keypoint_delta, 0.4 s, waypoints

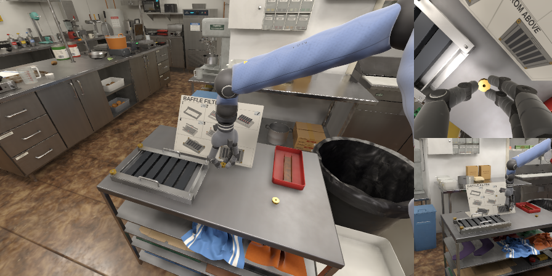R 68 546 572, 0 100 -1, 92 1 39, 15, tips 0 -21 176, 15 19 178, -15 15 178. Head -9 35. Camera 634, 0 58 81, 100 0 0

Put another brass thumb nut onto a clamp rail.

R450500541521500498476500506t500508497i500491497m500495498
